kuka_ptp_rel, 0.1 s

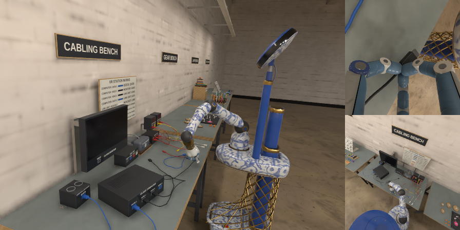R joints -31 54 35 82 -31 87 -114, 341 306 35, -20 -51 -84, -96 -7 27, 1, tips 0 -9 133, 6 3 130, -8 6 133. Torso joints 530. Base. Camera 98 1671 702, 30 -92 -24, -95 -32 6

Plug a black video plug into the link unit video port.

PTP_REL {A1 0.42, A2 -1.68, A3 0.55, A4 0.77, A5 0.09, A6 0.90, A7 -0.88}
GRIP(0.0)
SET_thumb({thumb_x 0.0, thumb_y 3.0, thumb_z -2.4})
SET_index({index_x -2.9, index_y -1.7, index_z -1.8})
SET_middle({middle_x 2.3, middle_y -1.1, middle_z -3.0})
